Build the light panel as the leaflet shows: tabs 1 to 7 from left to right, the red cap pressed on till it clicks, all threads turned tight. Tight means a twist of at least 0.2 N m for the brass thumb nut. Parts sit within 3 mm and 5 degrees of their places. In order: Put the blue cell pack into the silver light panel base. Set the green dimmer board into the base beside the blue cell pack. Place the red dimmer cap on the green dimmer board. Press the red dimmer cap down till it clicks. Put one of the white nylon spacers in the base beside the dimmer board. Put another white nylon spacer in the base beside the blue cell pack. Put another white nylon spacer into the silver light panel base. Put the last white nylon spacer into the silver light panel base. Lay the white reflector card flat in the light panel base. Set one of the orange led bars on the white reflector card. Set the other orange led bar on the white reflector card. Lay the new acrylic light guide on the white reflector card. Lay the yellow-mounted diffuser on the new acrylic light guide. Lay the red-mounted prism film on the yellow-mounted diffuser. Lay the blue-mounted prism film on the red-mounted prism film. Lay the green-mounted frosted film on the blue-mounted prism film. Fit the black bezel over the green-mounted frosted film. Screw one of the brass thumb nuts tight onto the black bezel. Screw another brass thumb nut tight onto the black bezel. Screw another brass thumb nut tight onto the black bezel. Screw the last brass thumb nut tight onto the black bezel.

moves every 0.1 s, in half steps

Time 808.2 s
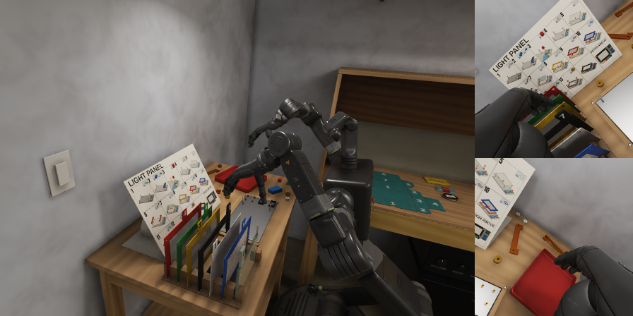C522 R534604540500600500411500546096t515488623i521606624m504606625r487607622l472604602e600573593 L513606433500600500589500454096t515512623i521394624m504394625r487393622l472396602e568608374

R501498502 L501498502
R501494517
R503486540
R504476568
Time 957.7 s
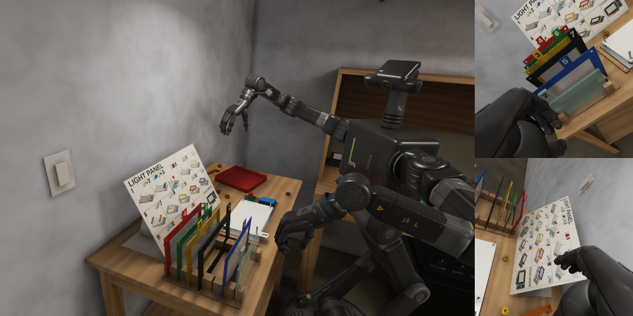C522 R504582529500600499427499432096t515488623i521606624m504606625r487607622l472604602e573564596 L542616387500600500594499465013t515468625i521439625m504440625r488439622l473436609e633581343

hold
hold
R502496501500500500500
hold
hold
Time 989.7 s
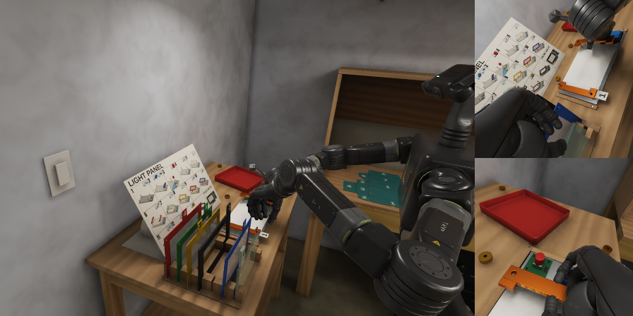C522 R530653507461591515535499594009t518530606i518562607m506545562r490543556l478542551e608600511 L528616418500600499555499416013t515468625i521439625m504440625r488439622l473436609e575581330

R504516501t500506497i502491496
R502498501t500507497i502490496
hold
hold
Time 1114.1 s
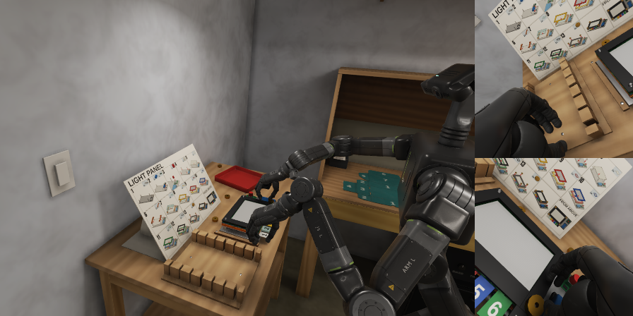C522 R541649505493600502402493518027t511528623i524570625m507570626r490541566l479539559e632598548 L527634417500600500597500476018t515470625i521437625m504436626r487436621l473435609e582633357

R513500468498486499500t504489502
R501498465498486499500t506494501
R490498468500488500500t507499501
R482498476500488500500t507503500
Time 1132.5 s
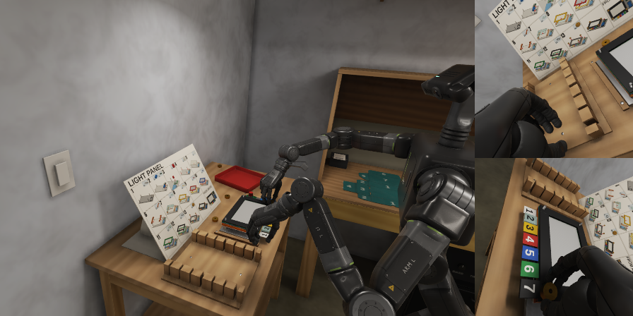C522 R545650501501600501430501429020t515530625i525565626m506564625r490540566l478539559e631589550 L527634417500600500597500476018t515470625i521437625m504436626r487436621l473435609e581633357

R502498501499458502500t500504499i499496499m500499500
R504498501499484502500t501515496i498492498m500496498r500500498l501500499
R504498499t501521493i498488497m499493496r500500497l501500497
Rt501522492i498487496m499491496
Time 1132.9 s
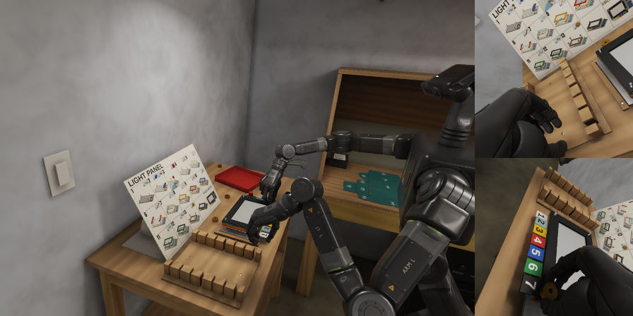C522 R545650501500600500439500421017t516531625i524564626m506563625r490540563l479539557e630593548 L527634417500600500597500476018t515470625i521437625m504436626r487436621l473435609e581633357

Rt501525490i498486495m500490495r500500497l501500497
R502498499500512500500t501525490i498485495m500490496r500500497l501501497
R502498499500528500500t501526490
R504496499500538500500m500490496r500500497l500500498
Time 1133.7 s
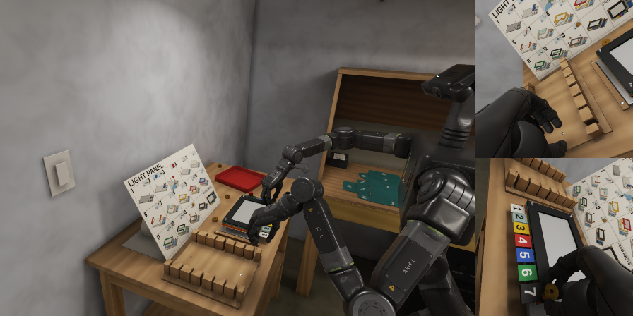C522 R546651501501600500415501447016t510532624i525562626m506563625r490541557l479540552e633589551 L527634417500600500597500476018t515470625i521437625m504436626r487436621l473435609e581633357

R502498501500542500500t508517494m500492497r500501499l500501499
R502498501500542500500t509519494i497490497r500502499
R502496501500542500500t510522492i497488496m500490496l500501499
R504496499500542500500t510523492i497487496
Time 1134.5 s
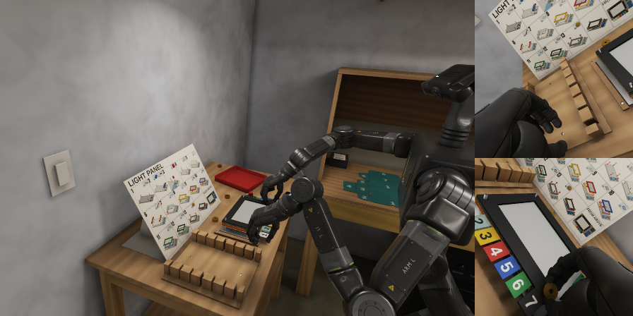C522 R546651501500600500400500495015t509533623i525563625m506563625r490543556l478542551e632588551 L527634417500600500597500476018t515470625i521437625m504436626r487436621l473435609e581633357

R502496499500516500500
R502496499500516500500
R502496499500514500500t514521493m500491496
R502496499500514500500
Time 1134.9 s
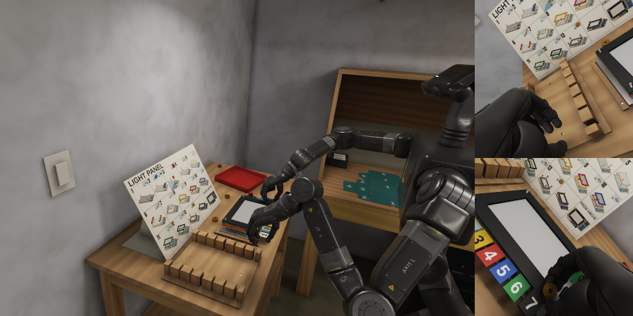C522 R546651501500600500400500505014t510533624i525563625m506562624r490543556l478542551e631589550 L527634417500600500597500476018t515470625i521437625m504436626r487436621l473435609e581633357

R503496497500514500500
R503496497500514500500t515521493m500493497
R504496495500514500500
R504496495500514500500t515519493m500495498
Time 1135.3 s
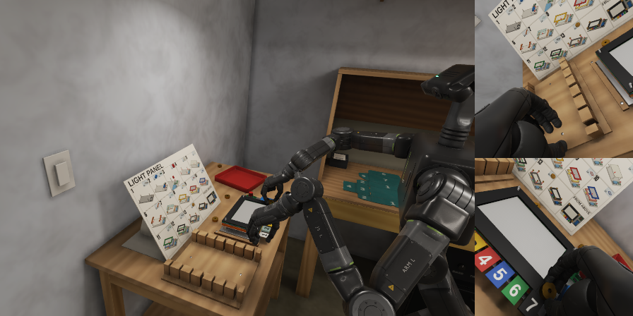C522 R546651502500600500401500514014t511533624i525563626m506560624r490543556l478542551e630590549 L527634417500600500597500476018t515470625i521437625m504436626r487436621l473435609e581633357

R502496494500516500500i497488496
R502496494500522500500t514518494
R502496494500532500500e482500483
R502496494500546500500
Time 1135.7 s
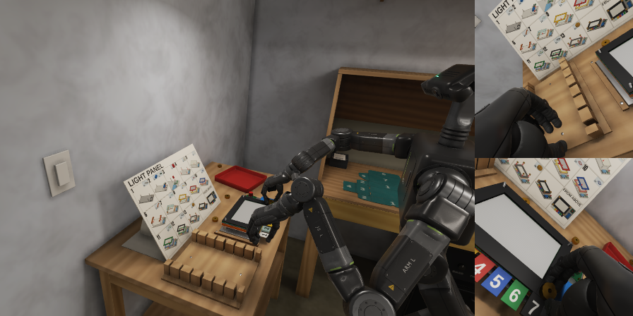C522 R546650502500600500405500530014t510533624i525564626m506560624r490543556l478542551e629590547 L527634417500600500597500476018t515470625i521437625m504436626r487436621l473435609e581633357

R502496494500556500500
R502498494500550500500t515517494m500496499
R501496490498536499500i497487495m500499500
R499496489498526499500
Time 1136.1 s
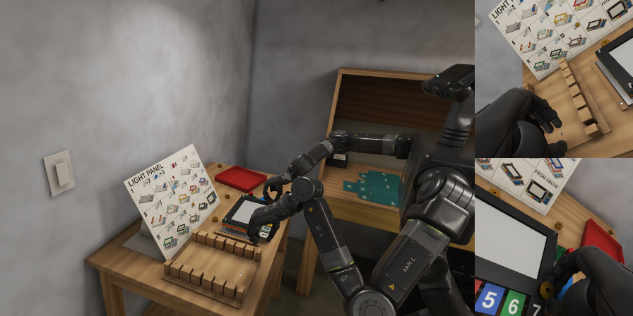C522 R546651502500600501417500555011t510535623i524563625m506558623r490543556l478542551e624592542 L527634418500600500597500476018t515470625i521437625m504436626r487436621l473435609e582633357

R499496489500522500500
R499496489500520500500e483498481
R499496489500520500500t516517494i498486496e483496481
R497496489498532499500t508516494i499490497m500497498e477500471
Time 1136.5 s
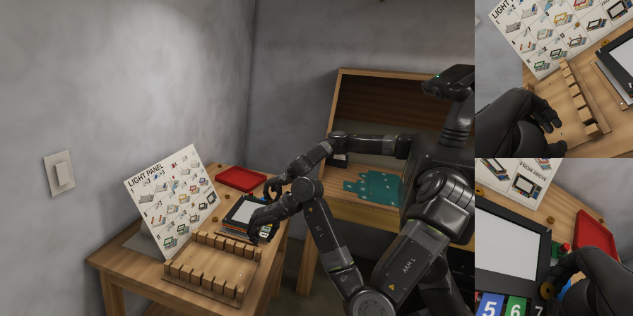C522 R546651502500600501427500568010t508536623i523563625m506558623r490543556l478542551e622592540 L527634418500600500597500476018t515470625i521437625m504436626r487436621l473435609e581633357

R497496489498548501500t508516495
R497496489500560500500t509516495i499488497m500496499
R499496489500562500500m500496499
R498496491500544500500t512509498i498492498m500499500r500500501l500500501
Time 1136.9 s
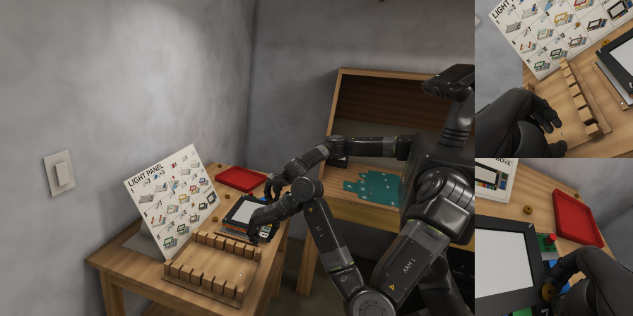C522 R546651502500600501457499590006t502539621i525561626m506558623r490543556l478542551e617594532 L527634417500600500597500476018t515470625i521437625m504436626r487436621l473435609e582633357

R498496491498524499500t509497501i499501499m500505501r500499504l501499503
R498496491498506499500t508488503i500507500m500511502r500498508l501498507
R498494493498496499500t508486503i500508500m500512502r500499505l500498505
R498498499501460498500t510488502i499506500m500509501e515486529
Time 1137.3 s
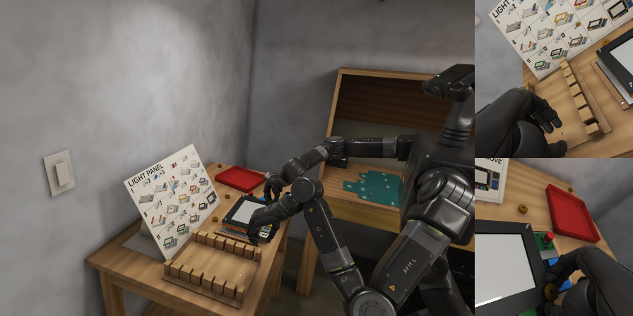C522 R545650500500600500459500591027t509527624i525569625m506569625r490541563l478539557e615595529 L527634417500600500597500476018t515470625i521437625m504436626r487436621l473435609e582633357

R501500502501418498500t509493501i499503500r500500502l500500502
R507500506500386500500t505498501i499500500m500501500e557476586
R509496507498376499500i500499500m500499500r500500502e565476587
R507496504498376499500t499501500r500500502l501500501e563478573
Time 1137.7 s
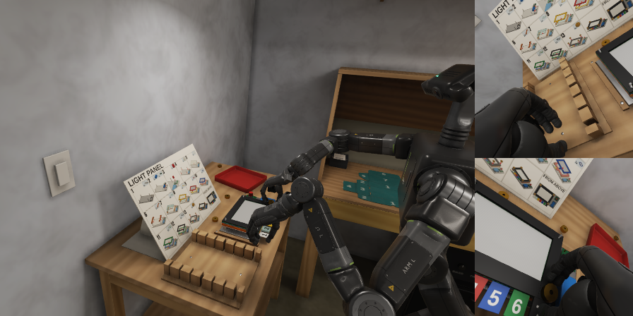C522 R546651501501600500409501541033t516523625i524570625m506571625r490541565l478539558e624591543 L527634417500600500597500476018t515470625i521437625m504436626r487436621l473435609e581633357

R504498501498378499500e551472556
R502498501498390501500r500499501l500500501
R499496502498408501500e521474522
R501498502498420501500
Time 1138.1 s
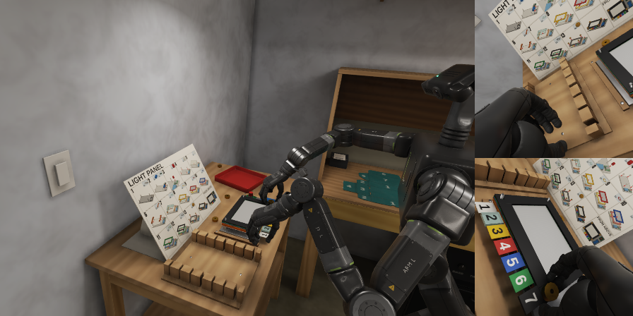C522 R546651501501600501404501473032t515523624i524570625m506570625r490540566l478539559e632586551 L527634417500600500597500476018t515470625i521437625m504436626r487436621l473435609e582633357

R501496504499424502500t500505500i500495500m500495500
R501498504499426502500t500511500i500490500m500489500
R499496502499424502500t500506499i500497499m500497499
R500498500500430500500t501513496i499494498m500495497r500500498l501500498e484550475
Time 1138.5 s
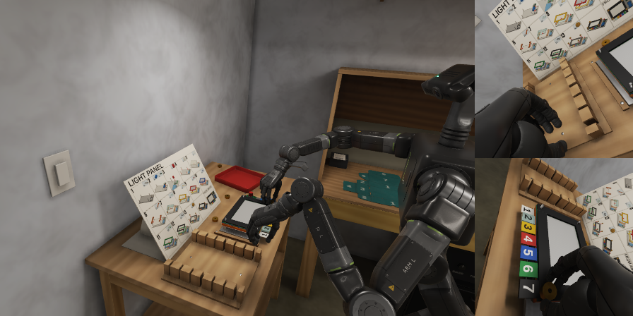C522 R545650502500600501428501430021t515529624i524566625m506564625r490540566l478539559e631588550 L527634417500600500597500476018t515470625i521437625m504436626r487436621l473435609e581633357

R502498499500454500500t502521492i498490496m500493495r500500497
R504498499t502521492i498489496m500492496r500500497l501500497
R504496499499494502500t502521492i498488496m500493497r500500497
Rt500512496i499492498m500497499r500500497l501500498
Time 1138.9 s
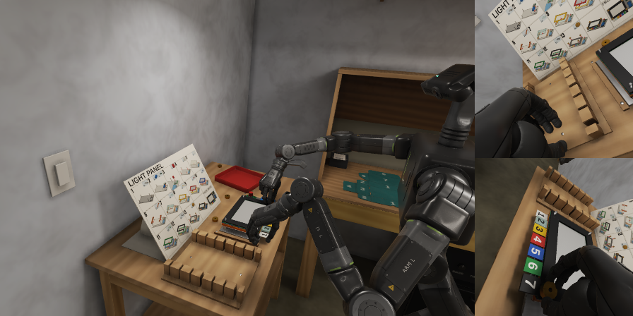C522 R545651502500600500439500420017t516532623i523565625m506562623r490540562l479539556e630593548 L527634417500600500597500476018t515470625i521437625m504436626r487436621l473435609e582633357

Rt501515495i499490497m499495498r500500497l500500498
Rt501518493i499488496m499493497r500500497l500500498
R502496499500510500500t501520492l500500498
R502496499500526500500t502522492i498486496m500491497r500501497l500501498
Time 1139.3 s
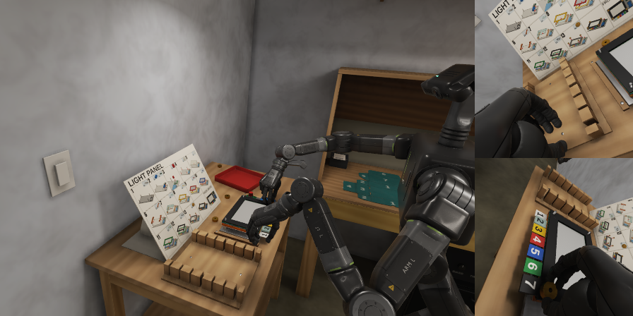C522 R545651502500600500436500423016t515532623i524565625m505562623r490540559l479540554e630593548 L527634417500600500597500476018t515470625i521437625m504436626r487436621l473435609e582633357

R504496499500538500500l500501498
R504496499500540500500l500501498
R502496499500542500500t504519494i499489497m500492497r499501499
R502498499500542500500t506521492i498488496m500490496l500501499e506474510
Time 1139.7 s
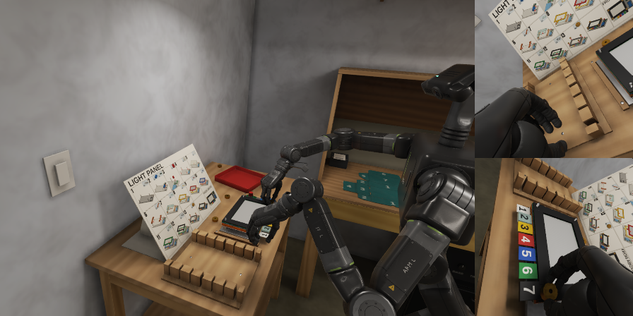C522 R545651501500600500418500443016t511532623i524563625m506562624r490541557l478541552e633591551 L527634417500600500597500476018t515470625i521437625m504436626r487436621l473435609e582633357

R502496501500536500500t508523492r500501499
R504496501500526500500r500502499
R502496501500518500500t510523492
R502496501500514500500
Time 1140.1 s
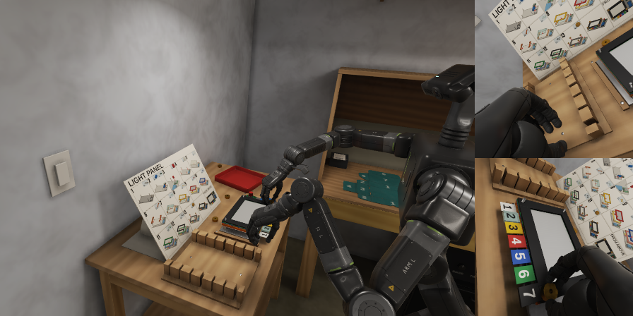C522 R545651501500600500410500457015t509533623i524563625m506562624r490543556l478542551e633588552 L527634417500600500597500476018t515470625i521437625m504436626r487436621l473435609e581633357

R502496501500514500500t513523491
R502496501500514500500
R502496501500516500500
R502498501500496500500t515523492i497488496m499490496
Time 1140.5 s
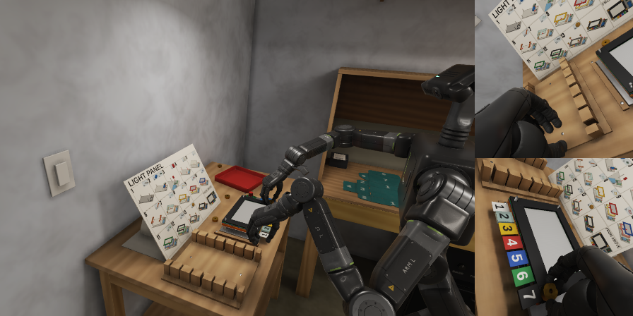C522 R545651501501600500407501464015t509533623i524563625m506562624r490543556l478542551e633587552 L527634417500600500597500476018t515470625i521437625m504436626r487436621l473435609e581633357

hold
Rt516523491i497487496m500490495
hold
hold
R502498499500488500500t510515496i498492498m500495498
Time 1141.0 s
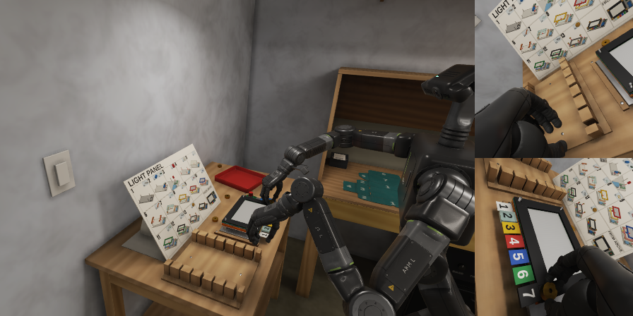C522 R545651501501600500409501459015t510533623i525564625m506561623r490543556l478542551e633588552 L527634417500600500597500476018t515470625i521437625m504436626r487436621l473435609e581633357

R502498499500476500500t501503500i499498500m499499500
R502498499500474500500t499499500i500501500m499500500
R502498499500482500500t499499500m500501500
R502498499500490500500t500498500i500502500m500502500
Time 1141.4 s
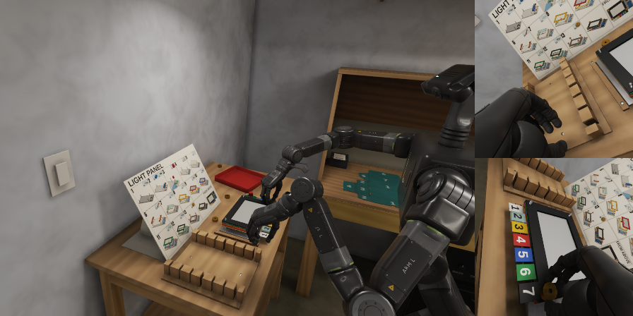C522 R545651501501600500416501446018t510531624i525565625m505562624r490543556l478542551e633589551 L527634417500600500597500476018t515470625i521437625m504436626r487436621l473435609e581633357

R504494499500494500500t500498500i500503500m500503500
R506472502500498500500t502491500i500507500m500509501r500499502l500499501
R508448508500506500500t504495500i499501500m501505501r500500503l500500503
R519438530499526502500t504493501i499505500m501509501r500499503l500499503
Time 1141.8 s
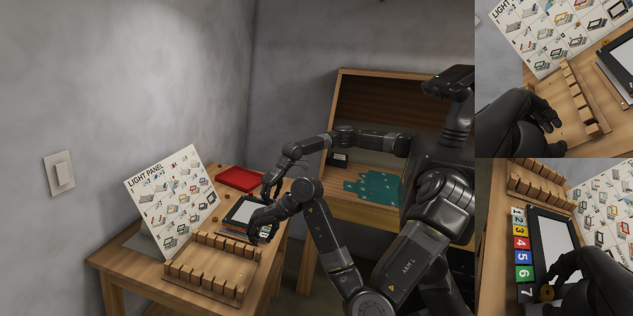C522 R546648501501600500417501444029t510525624i525570625m505568625r490542557l478541552e633587552 L527634417500600500597500476018t515470625i521437625m504436626r487436621l473435609e581633357

R534448551499548502500m501504501r500497504e544452537
R545466569500566500500t502497500r500498506l501498504
R547486571500570500500
R538512558500556500500l501499503
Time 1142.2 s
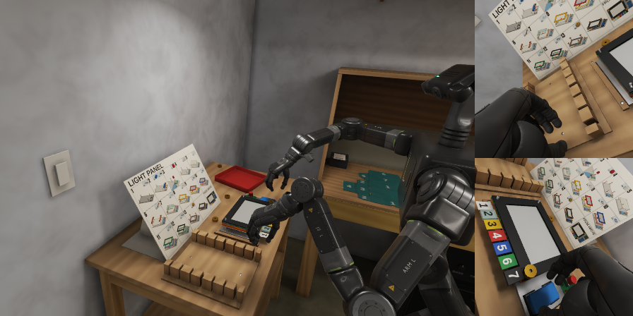C522 R553639513500600500402500480038t514521624i524573626m506573626r490540564l479539557e643580559 L527634417500600500597500476018t515470625i521437625m504436626r487436621l473435609e581633357

R525530538500538500500r500500502l500500502
R514526518500518500500l500500502
R505512505
hold
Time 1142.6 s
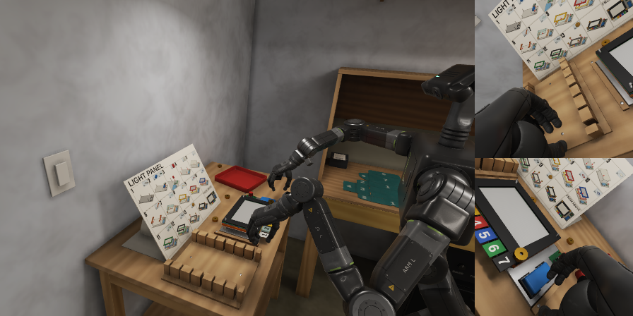C522 R556643518500600500400500497038t515521624i524573626m506573626r490540566l478539559e647582561 L527634417500600500597500476018t515470625i521437625m504436626r487436621l473435609e581633357

R502498499
hold
hold
B500500501
B502498507
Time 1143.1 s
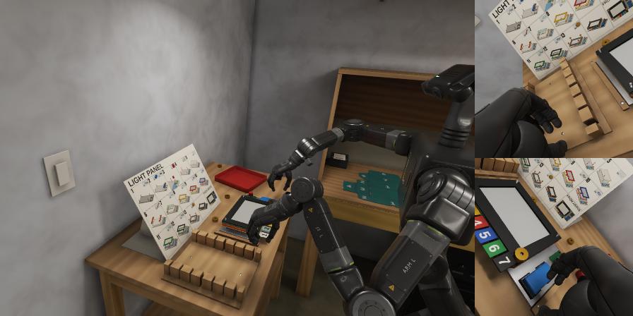C522 R556643518500600500400500497038t515521624i524573626m506573626r490540566l479539559e646582561 L527634417500600500597500476018t515470625i521437625m504436626r487436621l473435609e581633357

B507495518
B512492532
B517489545
B520486556
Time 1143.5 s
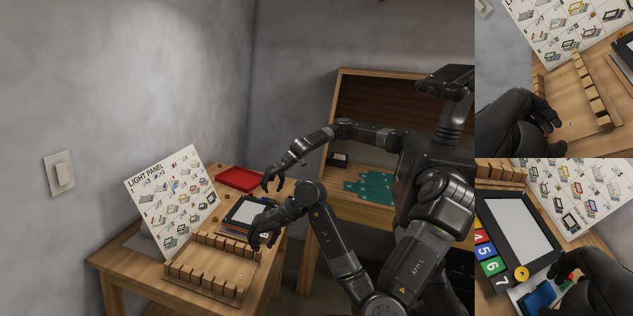C522 R545643512500600500401500486038t515521624i524573626m506573626r490540566l479539559e633582564 L527634409500600500599500486018t515470625i521437625m504436626r487436621l473435609e586633355

B524484565
B527483572
B528482576
B528481577
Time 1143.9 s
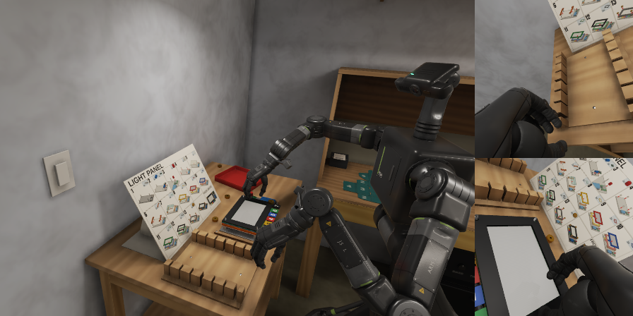C522 R527643500500600500405500469038t515521624i524573626m506573626r490540566l479539559e602582567 L528634395500600500600500504018t515470625i521437625m504436626r487436621l473435609e598633353

B528481577
B527483573
B525484568
B521486559
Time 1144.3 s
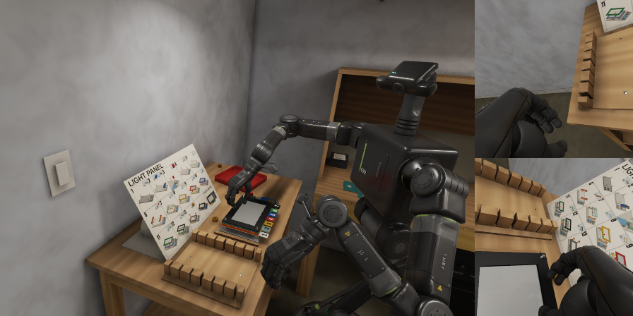C522 R510644482500600500414500449038t515521624i524573626m506573626r490540566l479539559e568582563 L533634380500600500597500526018t515470625i521437625m504436626r487436621l473435609e610633353

B518488548
B513491536
B508494523
hold
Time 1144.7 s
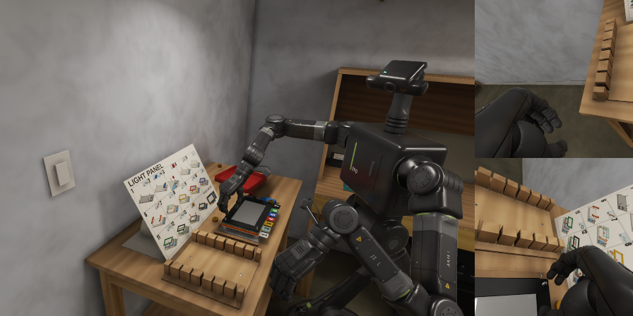C522 R502644470500600500421500439038t515521624i524573626m506573626r490540566l479539559e551582558 L537634372500600500593500537018t515470625i521437625m504436626r487436621l473435609e617633354

hold
hold
hold
hold
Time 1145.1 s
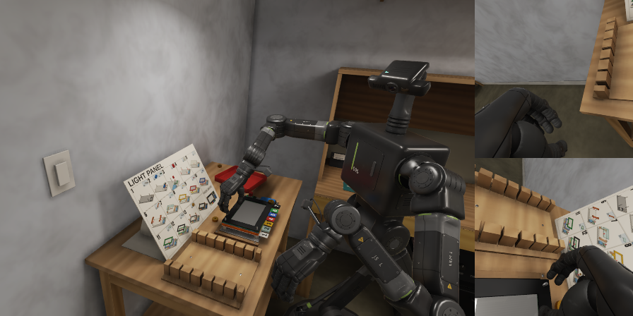C522 R503643470500600500421500439038t515521624i524573626m506573626r490540566l479539559e551582558 L538634372500600500593500537018t515470625i521437625m504436626r487436621l473435609e617633354

hold
hold
hold
hold
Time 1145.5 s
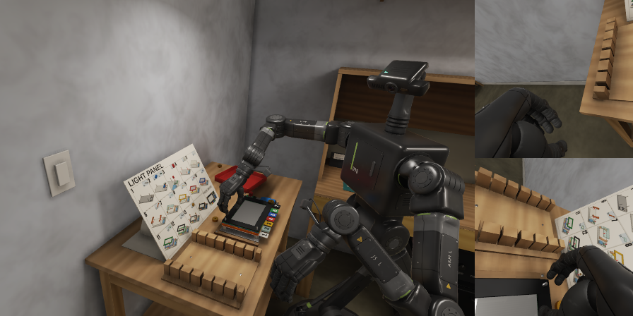C522 R502643470500600500421500439038t515521624i524573626m506573626r490540566l479539559e551582558 L537634372500600500593500537018t515470625i521437625m504436626r487436621l473435609e617633355

R499502533
R496506565
R493510600
R493510614
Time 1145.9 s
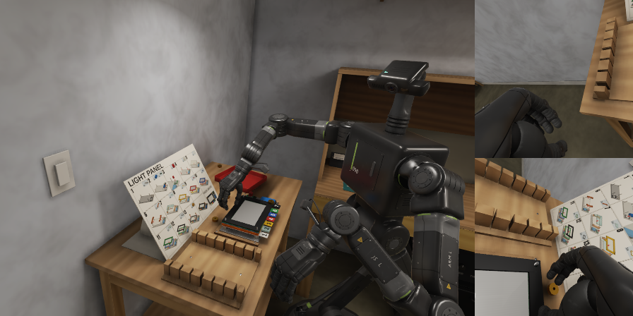C522 R501645483500600500421500439038t515521624i524573626m506573626r490540566l479539559e555582566 L537634372500600500593500537018t515470625i521437625m504436626r487436621l473435609e617633355

R490512624500498500500e558494576
R490512624e559492570
R489512623e558492562
R489512623
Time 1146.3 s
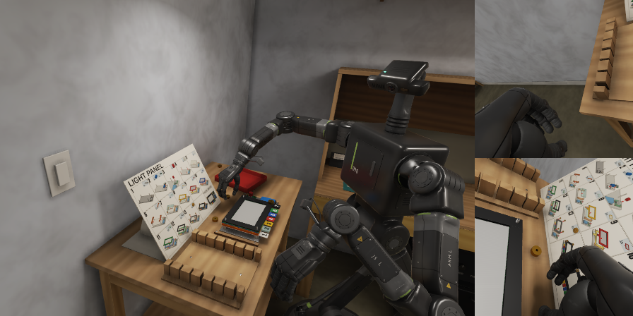C522 R499648507500600500421500439038t515521624i524573626m506573626r490540566l479539559e566582579 L537634372500600500593500537018t515470625i521437625m504436626r487436621l473435609e617633355

R491514622
R493516614
R495530586
R496542553
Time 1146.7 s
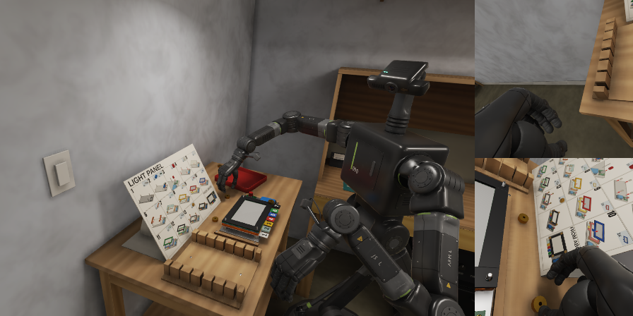C522 R498653527500600500421499439038t515521624i524573626m506573626r490540566l479539559e576582587 L538634372500600500593500537018t515470625i521437625m504436626r487436621l473435609e617633355

R498534522
hold
hold
hold
hold
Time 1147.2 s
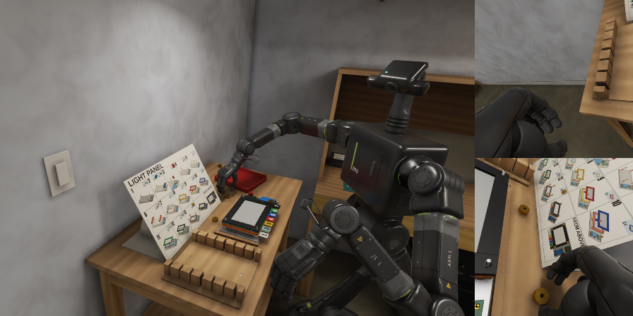C522 R497656529500600500421500439038t515521624i524573626m506573626r490540566l479539559e576584587 L537634372500600500593500537018t515470625i521437625m504436626r487436621l473435609e617633355

hold
R501514498
R501528498
R502536501
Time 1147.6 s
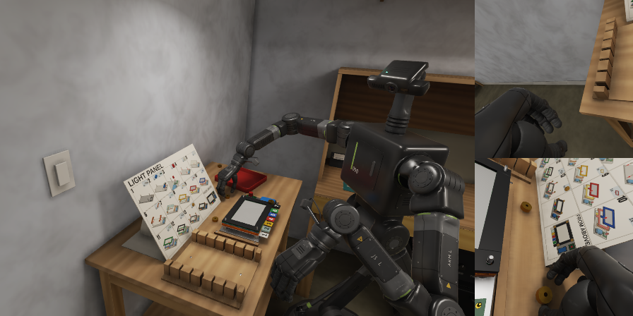C522 R497659529500600500421500439038t515521624i524573626m506573626r490540566l479539559e576585587 L537634372500600500593500537018t515470625i521437625m504436626r487436621l473435609e617633355

R500528500
R502516499
R501504498
hold
R502498501t500502501i500497500m500496500
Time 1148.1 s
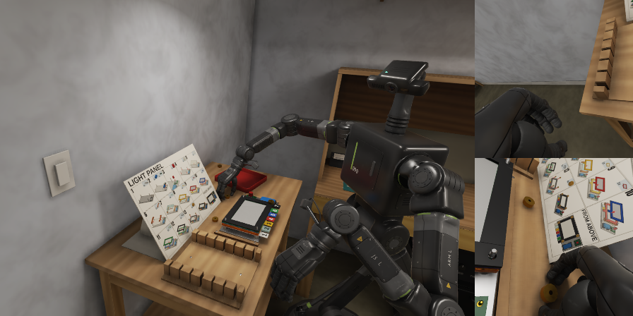C522 R497663529500600500421500438038t515521624i524573626m506573626r490540566l479539559e575587586 L537634372500600500593500537018t515470625i521437625m504436626r487436621l473435609e617633355

Rt500507501i500491500m500491500
Rt500511500i500488500m500487500
Rt500512500i500492500m500494500
Rt500505500i500494500m500495500
